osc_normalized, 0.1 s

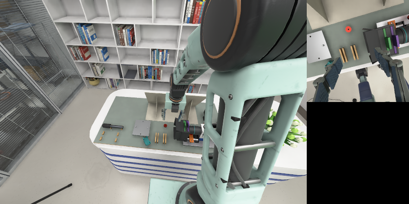R 422 79 233, 10 -1 -100, 0 -100 1, 79. Base. Camera 0 144 787, 69 7 -72, 11 -99 0

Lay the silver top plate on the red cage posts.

[0.030, 0.144, -0.001, 0.000, 0.010, -0.001, -0.26, 0.000, 0.000, 0.000]
